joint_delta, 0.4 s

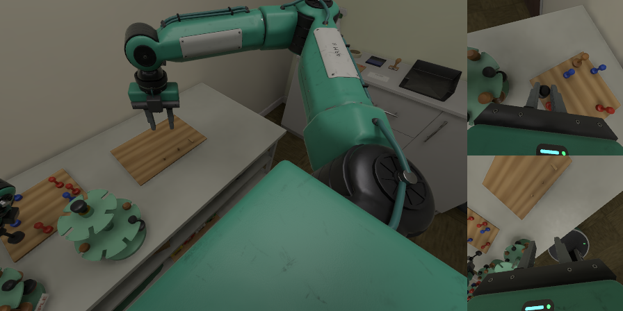R joints 106 50 -100 113 99 -82 96, 545 -208 306, 7 8 -99, -55 -83 -11, 39. L joints 92 32 -115 88 -119 83 -57, 698 283 134, 30 49 -82, 85 -52 0, 22. Torso joints 690. Base. Camera 110 -55 676, 44 -45 -78, -71 -70 0

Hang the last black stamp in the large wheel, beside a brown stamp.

R501500501499501499500500 L603536514588526479348495 T499 B500500500
